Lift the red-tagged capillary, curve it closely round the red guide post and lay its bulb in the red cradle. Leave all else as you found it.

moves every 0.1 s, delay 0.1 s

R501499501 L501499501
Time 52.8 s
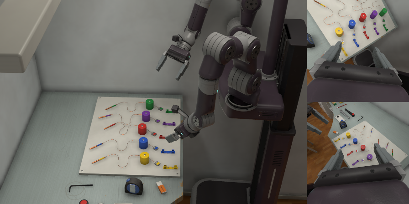C538 R512774645450557435417489555094e568677682 L522796575463576554568483571094e553684552

B501502505
B503507517
R500500499 L500500499 B505515533
B508522548
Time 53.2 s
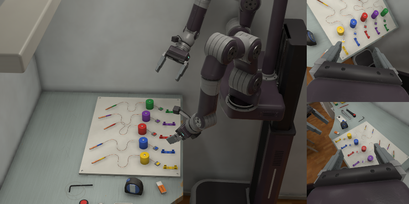C538 R511773639453557432415490551094e564677677 L524796569460576551565484574094e556684547

B510526560
B510530568
B510531570
B510531568
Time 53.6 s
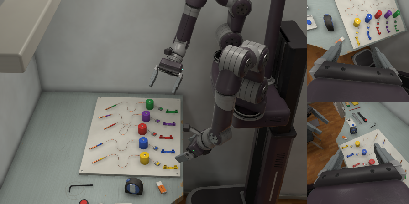C538 R506774603469557424406490531094e551677657 L533796538450576542547483586094e568685527

B510527561
B508522551
B506515535
B503508519
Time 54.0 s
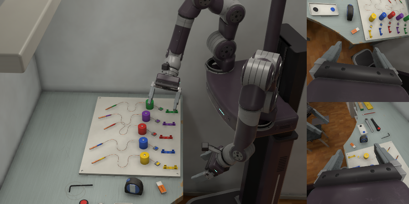C538 R507774582479557421402489519094e544677639 L543797521445576535536483592094e579684513

hold
hold
hold
hold
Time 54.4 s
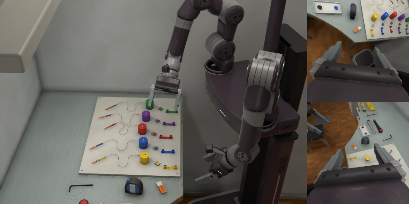C538 R507774583479557420402489518094e544677638 L543796522445576535535483592094e580684513

hold
hold
hold
hold
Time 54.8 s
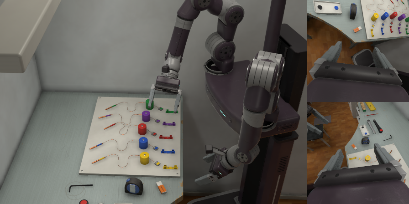C538 R507774582479557421402489518094e544677638 L543796521445576535535483592094e580685513

hold
R498500502
R492502503501502499500
R485505505503504498500
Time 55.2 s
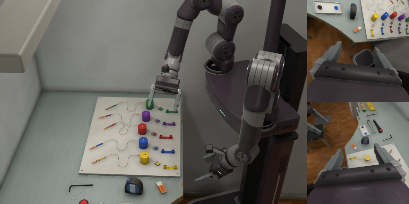C538 R504774583478558422403490520094e543677638 L543796521445576535535483592094e580685513

R477508509504506497500e482501498 Le500500501
R470512513505508496500
R463516517506509495500
R458520521506511495500
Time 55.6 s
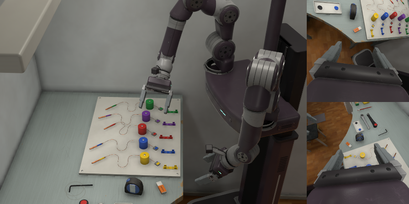C538 R490780588474565429405495530094e534679637 L543796521445576535535483592094e580685513

R454523525507513495500
R453528530508514494500
R452533536508515493500
R454536540509516494500
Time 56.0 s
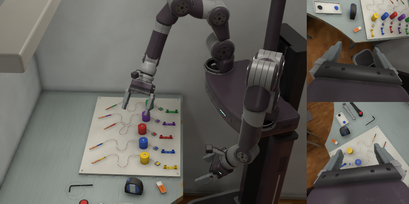C538 R470794601468575442412500548094e520686639 L543796521445576535535483592094e581685513

R457539543509516494500
R462540544508516494500
R468540544508515495500
R474538543507514495500
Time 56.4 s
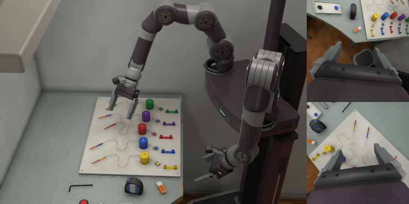C538 R455811619465584458424502565094e507699645 L543796521445576535535483592094e581685513

R479535540506513496500
R485530536506512497500
R490525530505510497500
R493519523504507498500
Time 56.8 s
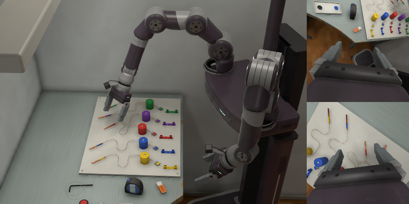C538 R449823631465588468434501575094e501709650 L543796521445576535535483592094e581685513

R496513515503505499500
R499506508
hold
hold
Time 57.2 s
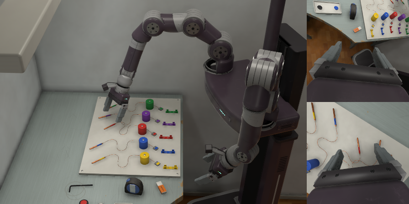C538 R448826636465589471438500578094e499712651 L543796521445576535535483592094e581685513

hold
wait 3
R501498500
hold
hold
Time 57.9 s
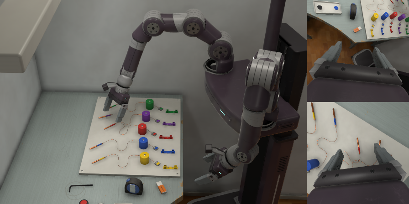C538 R448826635464589472438500578094e499712651 L543796521445576535535483592094e581685513

hold
R498509499500501500460
R496519497500501500460
R494522495500501500460
R494519496500501500461
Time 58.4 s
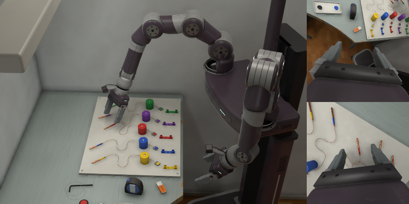C538 R447831634464589472438500579054e497718650 L543796521445576535535483592094e581685513

R495515497
R497511497
R499508499
R500505500
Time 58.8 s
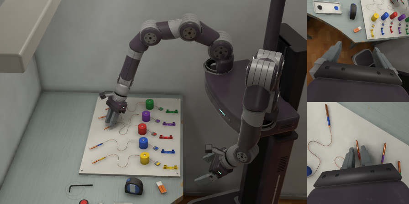C538 R444838633464589472439500579022e496724649 L543796521445576535535483592094e581685513

R501504501
R501503500
R501502500
hold
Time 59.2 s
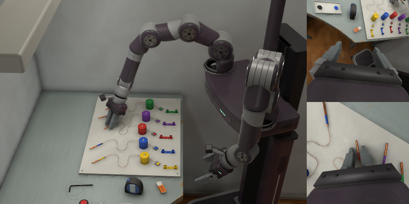C538 R445839633464589472439500579022e496725649 L543796521445576535535483592094e581685513

hold
R501501500500500500478
hold
hold
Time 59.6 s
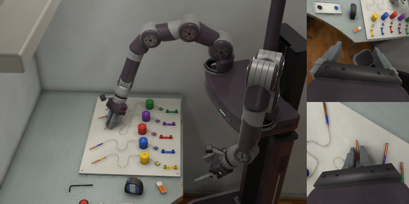C538 R445839633464589472439500579004e496725649 L543796521445576535535483592094e580685513

hold
hold
hold
R498494500
R496486497499499501500
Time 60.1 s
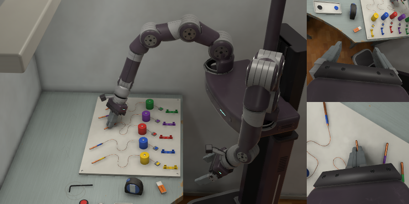C538 R444838633464589472439500579004e496725649 L543796521445576535535483592094e580685513

R491478488498495502500
R487475479498492502500
R485479468499488501500
R488486460499485500500
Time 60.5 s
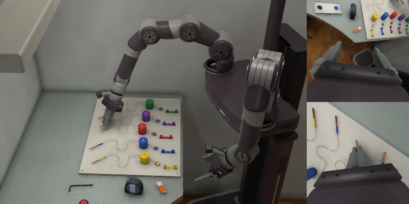C538 R439830624466588467431500572004e494719645 L543796521445576535535483592094e581685513

R493491455499482500500
R499492454499481501500
R506491456499481501500
R512490460499481500500
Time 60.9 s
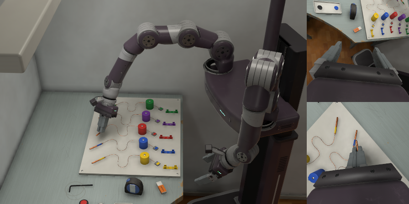C538 R439826603477588458412500548004e493720636 L543796521445576535535483592094e581684513

R517488466499481500500
R521488473499480500500
R523486479499480500500
R524486483499480500500
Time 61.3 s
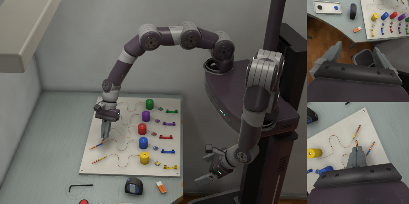C538 R446822592488587453403500524004e495716630 L543796521445576535535483592094e581685513

R524486487500481500500
R524486490500481499500
R525486492500480499500
R524487493499480499500
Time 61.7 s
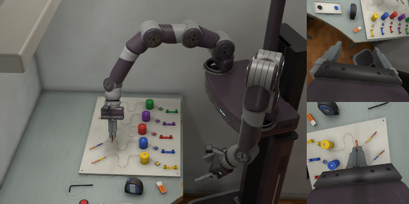C538 R456816587502588452400500496004e497711628 L543796521445576535535483592094e581685513

R524488494499480499500
R524489495499481500500
R525491495500481500500
R527494495500480499500
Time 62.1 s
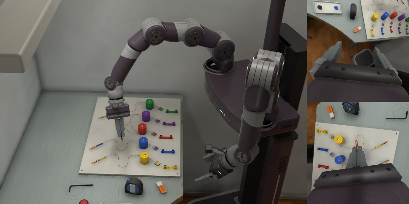C538 R468812584517587455406499465004e499708626 L543796521445576535535483592094e581685513

R529497494499480499500
R532500494498480499500
R533503496497481498500
R535506498497481497500
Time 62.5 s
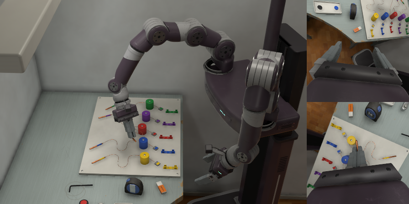C538 R479812582529586458418499442004e501707622 L543796521445576535535483592094e581685513

R537509501497481496500
R536510504497482497500
R536510509497481497500
R532510514498481498500
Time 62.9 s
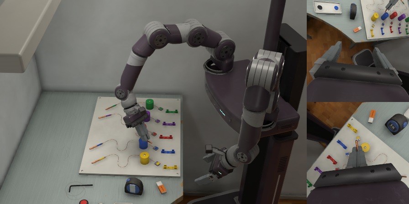C538 R496817584545583466440500420004e502709619 L543796521445576535535483592094e581685513

R524511524500482500500
R515511532501483501500
R505507530501488501500
R501505523502492501500
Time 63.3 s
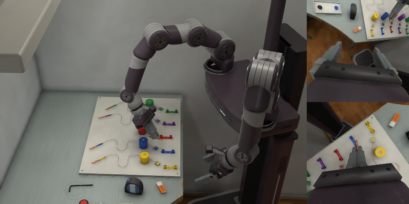C538 R501821594550583476457499410004e501711621 L543796521445576535535483592094e581685513

R499503513
R500501506501498501500
hold
hold
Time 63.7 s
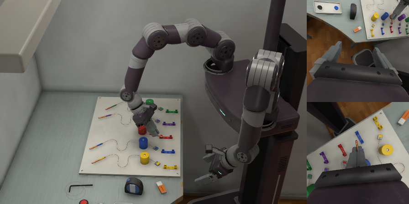C538 R501822598550584479461500408004e500711622 L543796521445576535535483592094e581685513

R500499501
hold
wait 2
R505501504499498499500
R511503508499495498500
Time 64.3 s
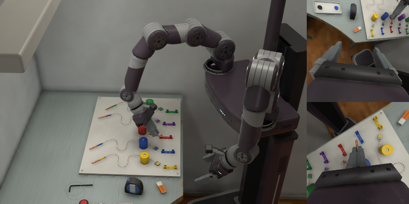C538 R501822598550584479462500407004e500711622 L543796521445576535535483592094e581685513

R515506513498492496500
R517508516498491495500
R517511518499490495500
R515511518500490497500
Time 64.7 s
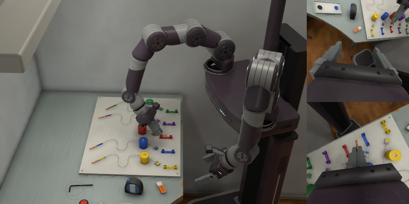C538 R507825603557580483472500404004e499716623 L543796521445576535535483592094e581685513

R512511516500491498500
R509509514500493498500
R506507512500494499500
R505506511500495499500
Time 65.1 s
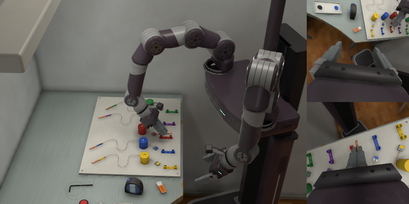C538 R512830610562578491485500401004e498720624 L543796521445576535535483592094e581685513

R504506509500496499500
R503505508500496500500
R503506506500497500500
R502507504
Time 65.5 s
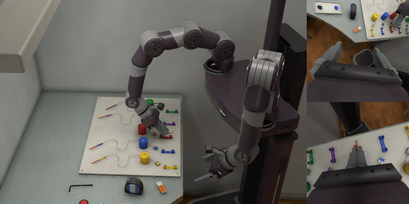C538 R513833613563578494491500400004e497722624 L543796521445576535535483592094e581685513

R501509502
R500509501500501501500
R501508501500500505500
R501506501501499509500
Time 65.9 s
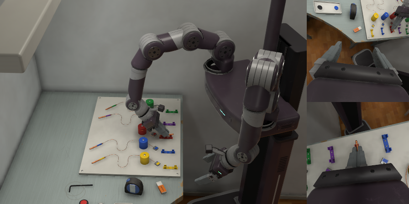C538 R513837613561579494491500400004e497725624 L543796521445576535535483592094e581685513

R502504501501498512500
R502503501501497512500
R501502501501497509500
R501501500500498506500
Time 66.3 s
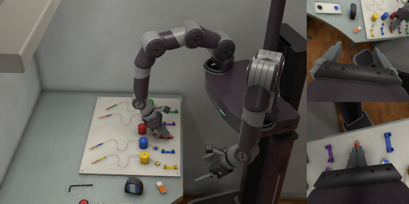C538 R513838614548588498494500400005e500720621 L543796521445576535535483592094e580685513

R500501501
hold
hold
R500500500500500500525
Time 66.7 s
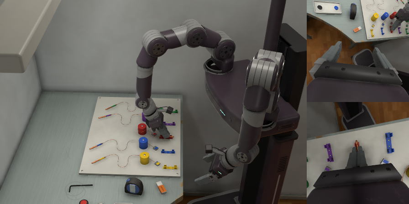C538 R513838614546589498495500400005e500719621 L543796521445576535535483592094e580685513

hold
hold
hold
R501498501500500501504
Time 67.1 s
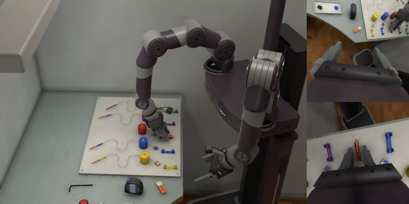C538 R513839613546589498495500400030e500719621 L543796521445576535535483592094e581685513

R500495501
R498490501500500502510
R495481501500501503500
R492473501500501505511
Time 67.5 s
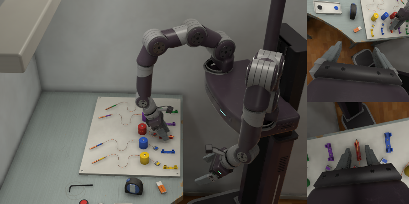C538 R512834614543590498495500400044e501714622 L543796521445576535535483592094e581685513

R491470501500500506500
R490469502501499505505
R489468502501500504500
R490471501500500503500
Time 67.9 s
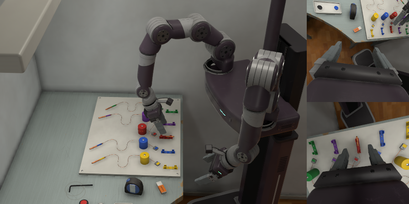C538 R507821614535594498494500400060e506701623 L543796521445576535535483592094e581685513

R493479501
R497488501
R499495501
hold
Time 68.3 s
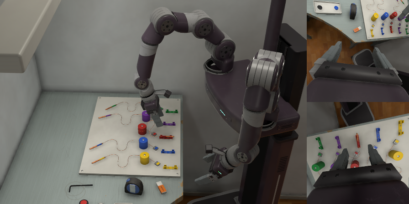C538 R505815614534594498495500400060e508696625 L543796521445576535535483592094e580685513

hold
hold
hold
hold
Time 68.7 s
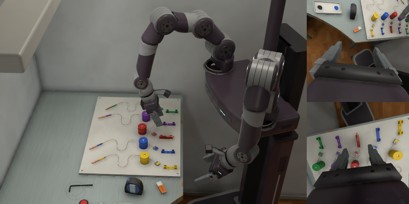C538 R505815614534594498495500400060e508696625 L543796521445576535535483592094e581685513

hold
hold
hold
hold
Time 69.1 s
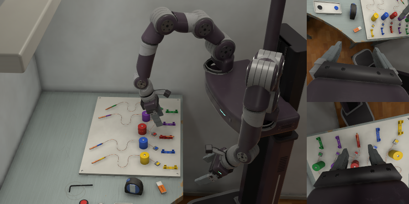C538 R505815614534594498495500400060e508696625 L543796521445576535535483592094e580685513

done
